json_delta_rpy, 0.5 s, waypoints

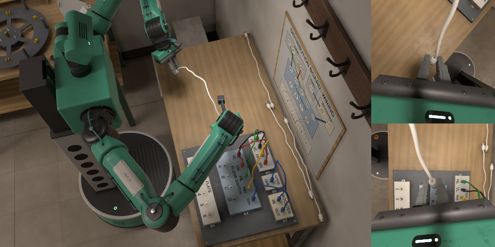R 537 -301 236, 4 46 -89, 98 17 13, 14. L 413 14 236, 22 -36 -91, -87 -50 -1, 14. Base. Camera 339 -1004 1542, 4 50 -87, 97 -22 -9

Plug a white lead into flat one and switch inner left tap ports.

{"right": {"position": {"x": -19.0, "y": -104.3, "z": 0.7}, "rotation": {"roll": 16.3, "pitch": 6.9, "yaw": -14.1}, "grip": 0.00}, "left": {"position": {"x": -6.3, "y": -182.6, "z": 1.6}, "rotation": {"roll": -16.0, "pitch": -8.6, "yaw": 1.2}, "grip": 0.00}}
